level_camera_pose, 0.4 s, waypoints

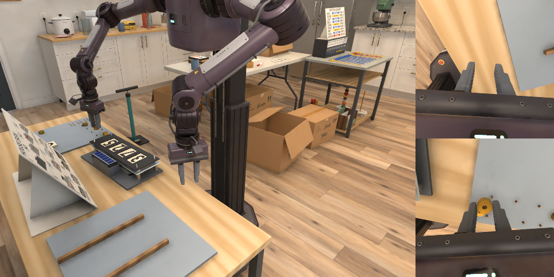R -537 546 1220, -1 100 0, -88 -1 47, 25. L -62 501 711, 0 100 0, -96 0 -28, 32. Base. Camera 618, -1 46 89, 100 1 0
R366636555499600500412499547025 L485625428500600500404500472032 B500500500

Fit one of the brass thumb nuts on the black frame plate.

R389622534500600500401500513000
